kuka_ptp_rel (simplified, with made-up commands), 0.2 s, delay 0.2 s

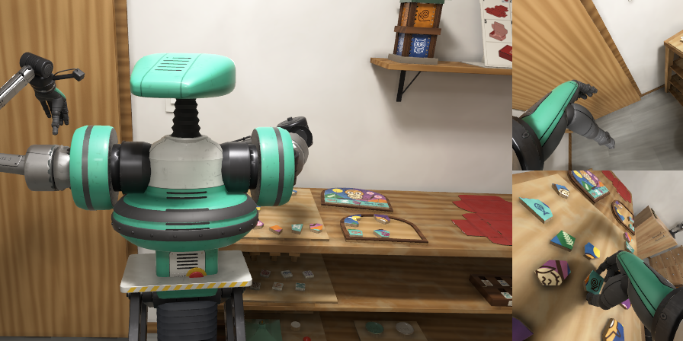R joints 103 28 -113 94 84 -106 167, 473 -174 26, -1 -1 -100, -20 -98 1, 28, tips 15 17 124, 15 76 126, 6 44 74, -10 40 66, -21 39 60. L joints 90 88 -46 115 88 -88 27, 447 373 329, 1 0 -100, -100 0 -1, 96, tips 15 12 123, 21 -106 124, 4 -106 125, -13 -107 122, -28 -104 102. Torso joints 215. Base. Camera -942 15 681, 93 -17 -33, -16 -99 5

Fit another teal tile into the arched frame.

R: PTP_REL {A1 5.58, A2 3.75, A3 -3.45, A4 4.80, A5 2.31, A6 1.07, A7 -0.74}
R: GRIP(11.9)
R: SET_thumb({thumb_x -0.2, thumb_y 1.3, thumb_z 0.2})
R: SET_index({index_x -0.5, index_y -1.2, index_z 0.4})
R: SET_middle({middle_x 0.0, middle_y 0.1, middle_z -2.7})
R: SET_ring({ring_x 0.0, ring_y 0.0, ring_z -1.8})
R: SET_little({little_x 0.3, little_y 0.5, little_z -1.7})
L: PTP_REL {A1 0.03, A2 -0.17, A3 0.03, A4 -0.05, A5 -0.09, A6 -0.12, A7 0.05}
